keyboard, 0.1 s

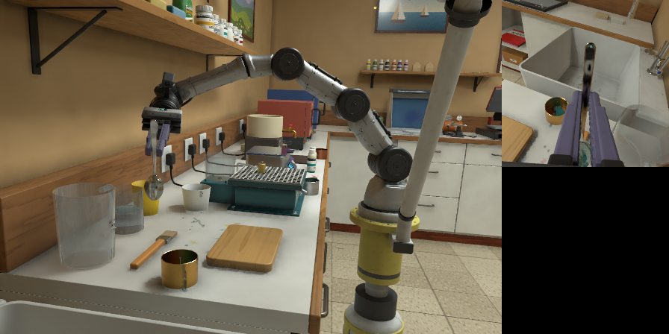R -181 127 766, 6 40 -91, -99 -7 -10, 8. Camera 343, 1 20 98, 100 -3 0

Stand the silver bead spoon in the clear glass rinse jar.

> a17 r6 w21 k2 e3 x8
